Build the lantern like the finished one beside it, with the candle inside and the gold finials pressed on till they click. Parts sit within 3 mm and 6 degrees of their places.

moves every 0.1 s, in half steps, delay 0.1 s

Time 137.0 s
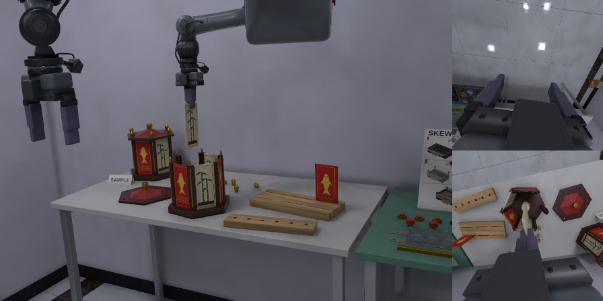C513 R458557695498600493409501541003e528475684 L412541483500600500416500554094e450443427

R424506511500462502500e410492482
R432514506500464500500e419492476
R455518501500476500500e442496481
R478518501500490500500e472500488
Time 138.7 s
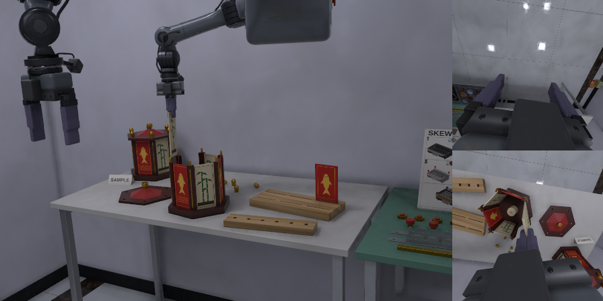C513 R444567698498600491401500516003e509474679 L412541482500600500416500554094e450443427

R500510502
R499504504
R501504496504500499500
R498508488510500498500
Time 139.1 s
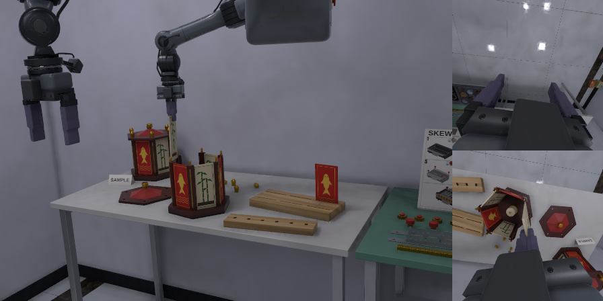C513 R444569698498600491401500516003e509474679 L412541483500600500416500554094e450443427

R496512483514500498500
R496514483512500498500
R498516488506500499500
R499516494502500500500
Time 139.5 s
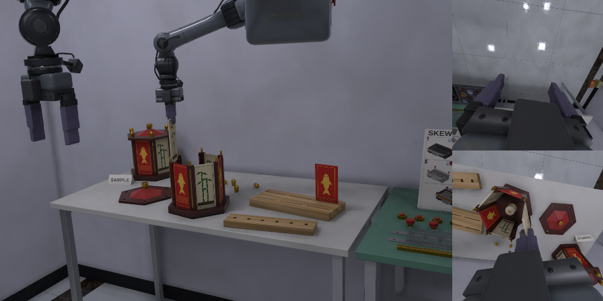C513 R443572694500600500401500516003e509475679 L412541483500600500416500554094e450443427

hold
hold
R500500500
hold
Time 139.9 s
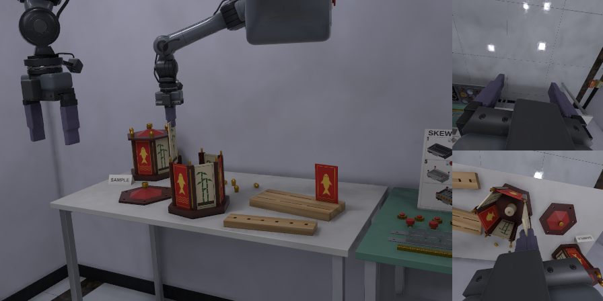C513 R443573694500600501401500516003e509476679 L412541483500600500416500554094e450443427

R500504500
R500518500
R500536500
R500556500
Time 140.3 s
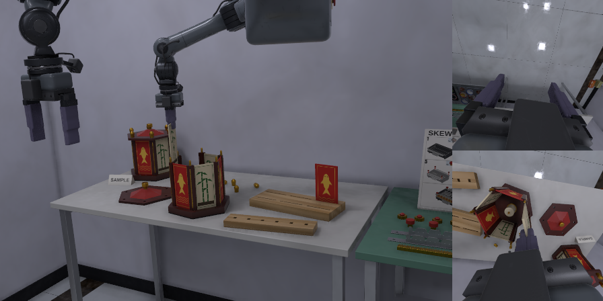C513 R443578694500600501401500516003e508478678 L412541483500600500416500554094e450443427

R500572500
R500580498
R500580498
R500578500
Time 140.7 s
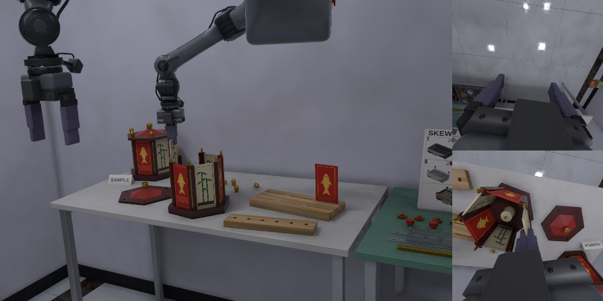C513 R443595694500600500401500516003e503487673 L412541483500600500416500554094e450443427

R500574500
R500558500
R500542500502500500504
R500530500
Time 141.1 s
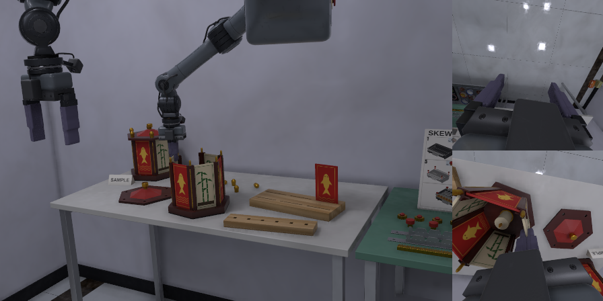C513 R444608694500600501401500516003e497495665 L412541483500600500416500554094e450443427

R498520500
R500510500
hold
hold
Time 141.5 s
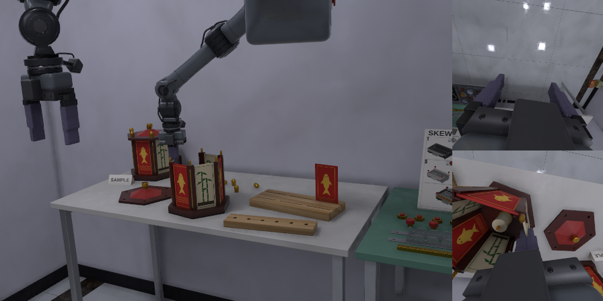C513 R443611694500600501401500516003e495497663 L412541483500600500416500554094e450443427

hold
hold
R500504498500500500523
hold
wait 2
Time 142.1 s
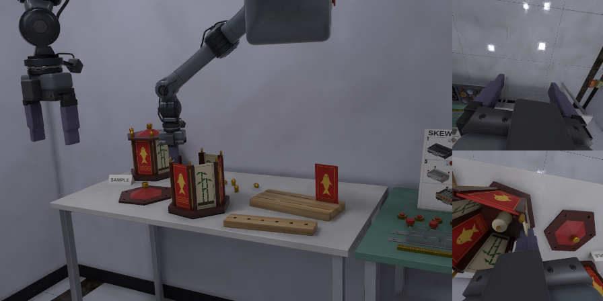C513 R443611694500600500401500516014e495497663 L412541483500600500416500554094e450443427

hold
hold
R500488502
R500470500
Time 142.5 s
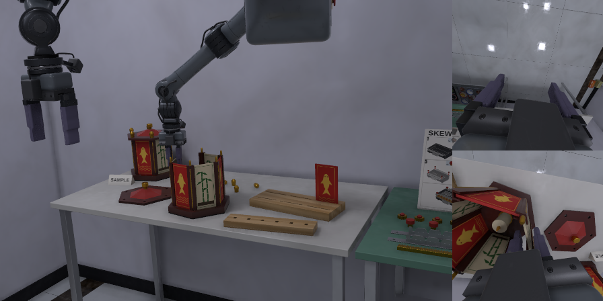C513 R443610694500600501401500516026e496497664 L412541482500600500416500554094e450443427

R508452499500496500500
R525438498500492500500
R554444492500486500500
R581464486500478500500e591452556
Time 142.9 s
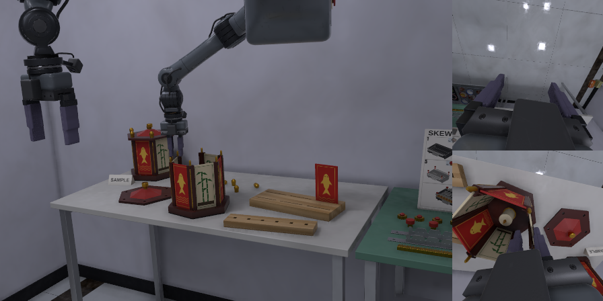C513 R449598693499600501400499510026e509487675 L412541483500600500416500554094e451443427

R600484479498476500500
R603490477498476500500
R602494479498476500500
R600498479498478500500
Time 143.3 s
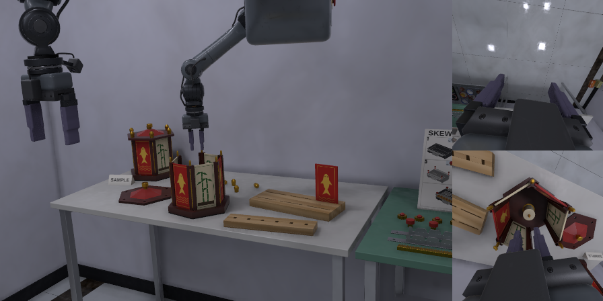C513 R472595689499600501400499491026e530479683 L412541483500600500416500554094e451443427

R604500479498478500500
R604500479498478500500
R602500481500480500500
R600502481500480500500
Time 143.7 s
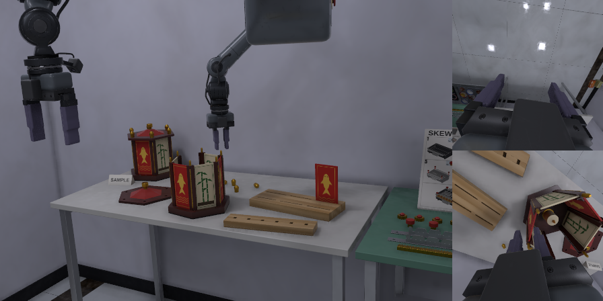C513 R495595684499600501403500475026e547472685 L412541483500600500416500554094e451443427

R602504481498478500500
R604504481498478500500
R604504481500480500500
R604504479500480500500
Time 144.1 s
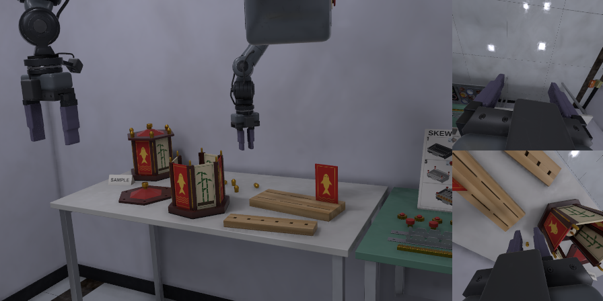C513 R518596680500600500409500459026e560464684 L412541483500600500416500554094e451443427

R602504479500480500500
R600506481500480500500e538472490
R602508481498478500500e534476489
R602508481498478500500
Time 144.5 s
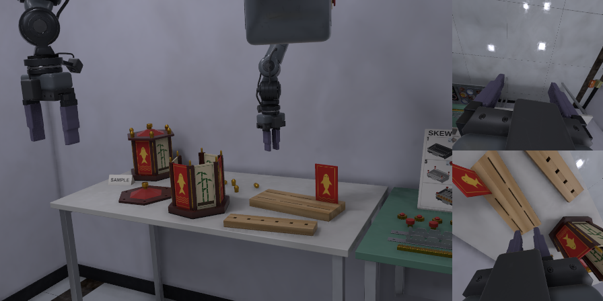C513 R541597676500600500417500445026e568457682 L412541483500600500416500554094e450443427

R604508481500478500500
R602508481500478500500
R602510481500478500500
R602514481500478500500e481510507
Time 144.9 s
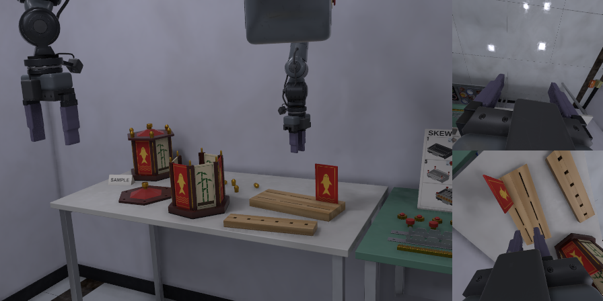C513 R564599672500600500427500431026e570454681 L412541483500600500416500554094e450443427

R594520482500478500500e470526512
R581524484500478500500e472542510
R560526489500482500500e478546509
R535524493500490500500
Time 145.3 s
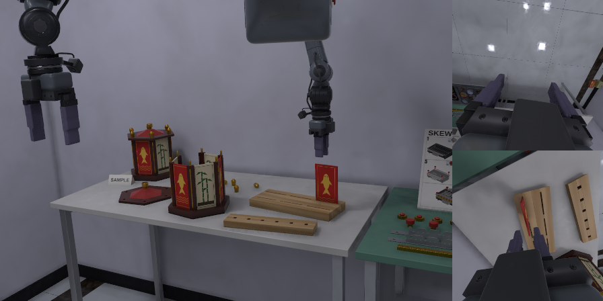C513 R582604668500600499439500421026e564462683 L412541483500600500416500554094e450442427

R515518496
hold
R498502500
hold
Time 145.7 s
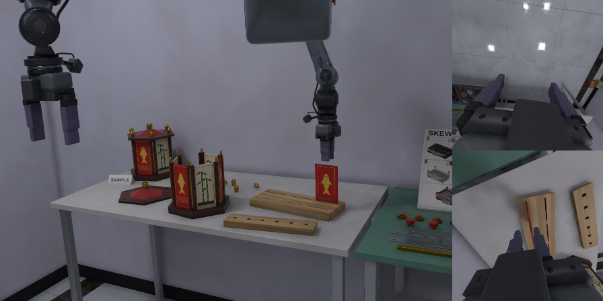C513 R584607668500600499440500420026e563466683 L412541483500600500416500554094e450443427

hold
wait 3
R498522500
R494542497502500500500
R495544495
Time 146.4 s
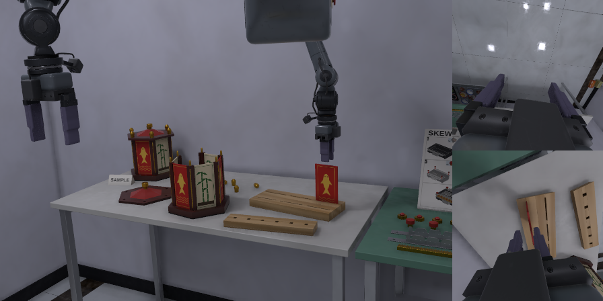C513 R583610668500600500440500420026e562471683 L412541483500600500416500554094e450443427

R500534498
R502520500
R500506500
hold
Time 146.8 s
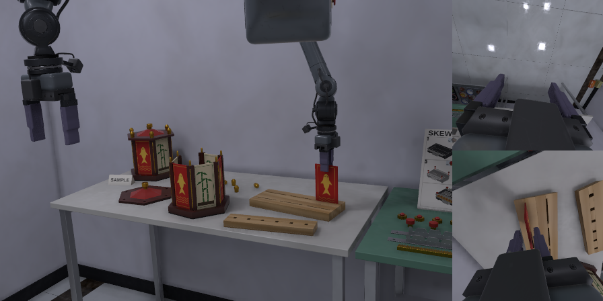C513 R583616667500600500440500420026e560476682 L412541483500600500416500554094e450443427

hold
R500500500500500500493
hold
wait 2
R500500500500500500493
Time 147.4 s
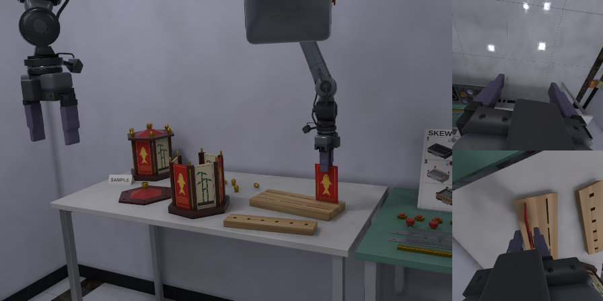C513 R583616667500600500440500420019e560476682 L412541483500600500416500554094e450443427

R500500500500500500493
R500500500500500500494
R500500500500500500496
R500500500500500500497
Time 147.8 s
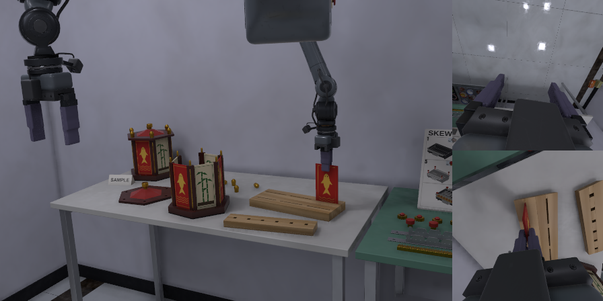C513 R583616667500600500440500420006e560476682 L412541483500600500416500554094e450443427

hold
R500500500500500500497
hold
R500496500
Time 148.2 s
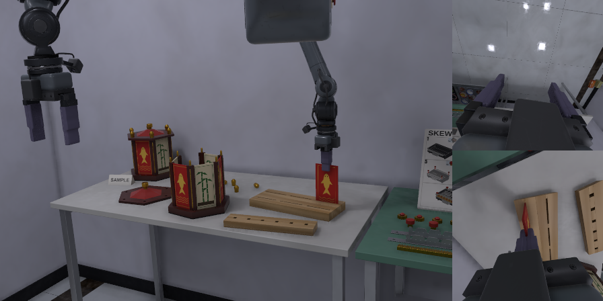C513 R583616667500600500440500420003e560476682 L412541483500600500416500554094e450443427

R500482500500500500504
R498464502
R493450503500504500500
R485444506500510500500
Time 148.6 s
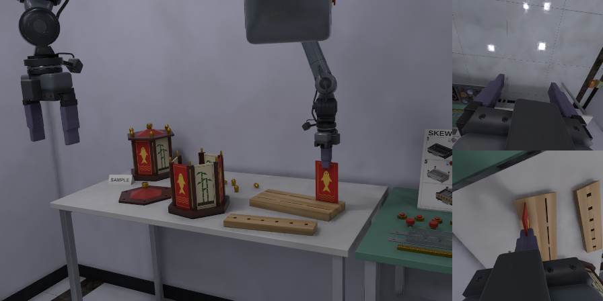C513 R583611667500600500440501420003e562468683 L412541483500600500416500554094e450443427

R461442514500522502500
R436442521500536502500
R421444525502542500500
R415446528502542500500
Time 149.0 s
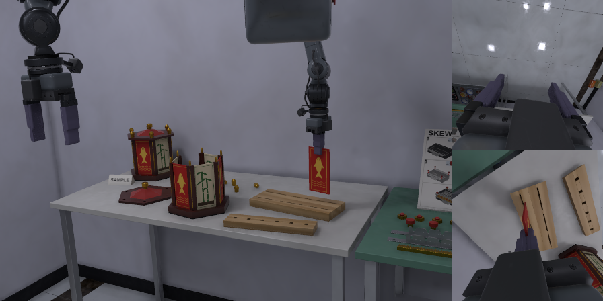C513 R572598671500600501425500434003e566451682 L412541483500600500416500554094e450443427

R413448529502542502500
R413450529502542502500
R413454529502540500500
R411454529502538500500
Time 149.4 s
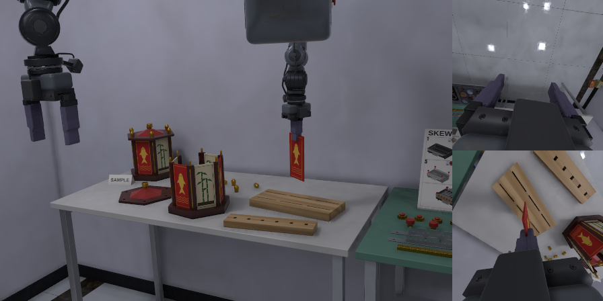C513 R553586677499600503408500462003e570442679 L412541483500600500416500554094e450443427

R408454531502538500500
R410454531500540500500
R411456529500540500500
R409458529502540500500e493524507
